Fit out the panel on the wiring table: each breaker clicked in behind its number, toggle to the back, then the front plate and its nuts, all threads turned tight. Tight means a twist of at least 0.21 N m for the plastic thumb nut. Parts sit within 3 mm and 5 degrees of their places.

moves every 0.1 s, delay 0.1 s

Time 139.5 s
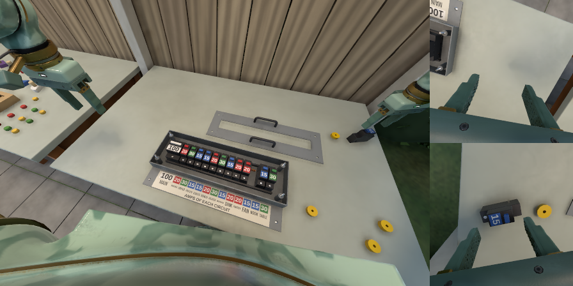C556 R645604340500600500401500487066e622545271 L411573329500600500402500521066e368531272 E509556

R500524495
R500523497
R500517499
hold
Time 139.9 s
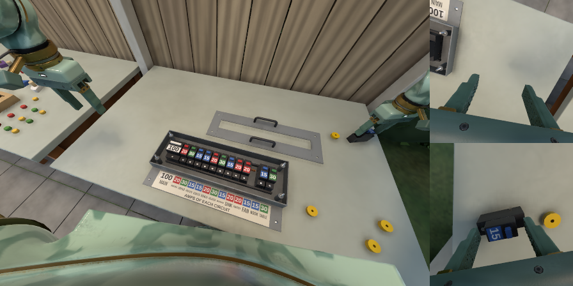C556 R645614338500600500401500488066e622549270 L411573329500600500402500521066e367531272 E509556

hold
hold
R500500500500500500465
R500500500
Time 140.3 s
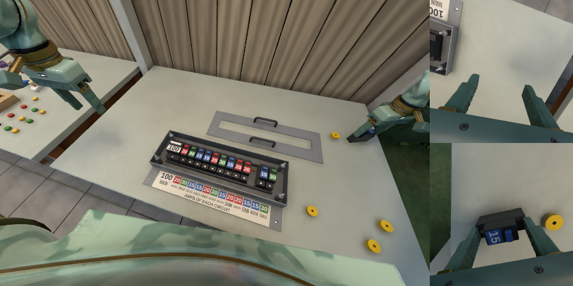C556 R645615338500600500401500488066e622550270 L411573329500600500402500521066e367531272 E509556

hold
hold
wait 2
R500483499
R500466499
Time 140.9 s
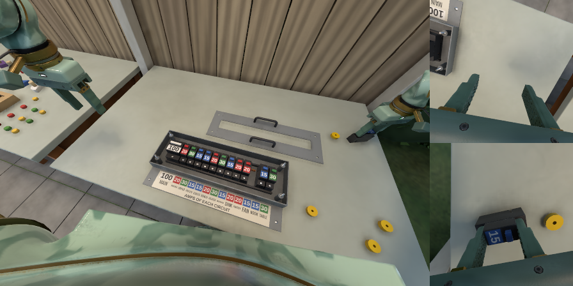C556 R645615338500600500401500488043e622550271 L411573329500600500402500521066e367531272 E509556

R499454499500499500500
R498450499500496500500
R490453496500486500500
R480462493500475500500
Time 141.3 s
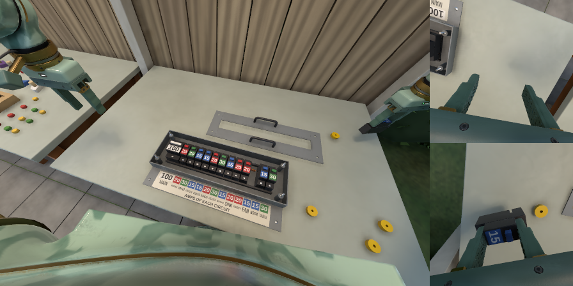C556 R645597338500600500401500486043e624541269 L411573329500600500402500521066e367531272 E509556

R467478488500466500500
R456491484499459500500
R453498483499456500500
R455500485500456501500
